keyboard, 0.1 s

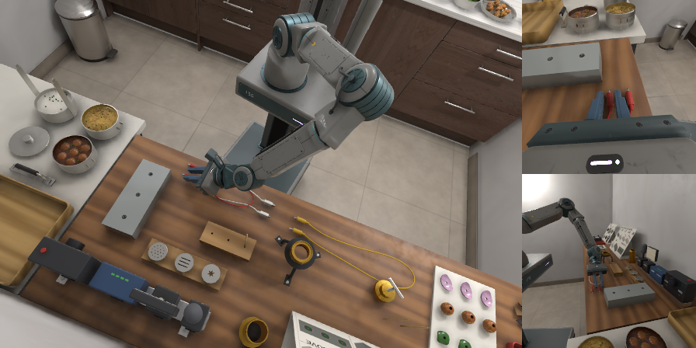R -101 852 438, -76 58 28, 34 0 94, 20. Base. Camera 881, 12 88 47, 99 -14 0

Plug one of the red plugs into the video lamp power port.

> f3 w1
